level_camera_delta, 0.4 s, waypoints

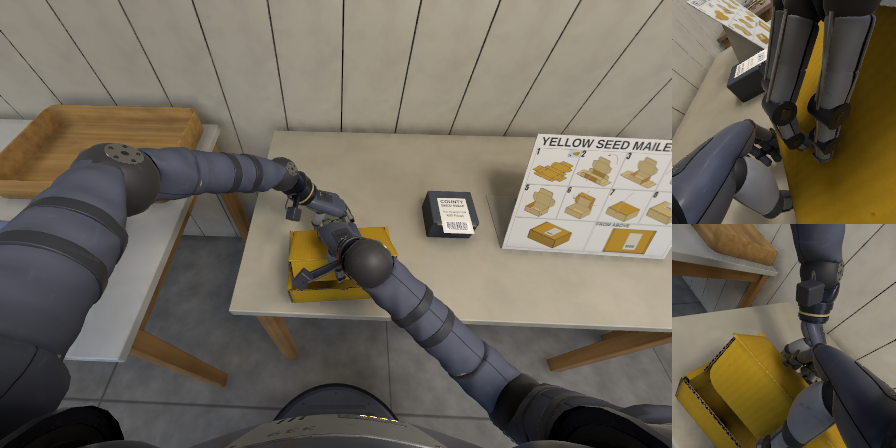R -10 583 321, -4 99 11, -36 -12 93, 96, tips 16 -10 122, 21 101 126, 4 106 125, -13 107 121, -28 103 103. L -9 654 430, 2 99 -13, -99 0 -14, 42, tips 15 -18 124, 21 -75 126, 4 -75 126, -12 -76 121, -27 -78 109. Base. Head 0 55. Camera 699, 0 82 57, 100 0 0

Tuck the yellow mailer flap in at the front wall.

R501507499498500499488t499502500i499493501m500499500r500499501l500502500 L500500500500500500501t501501500i500500500m500500500r500500500l500500500 B500500501
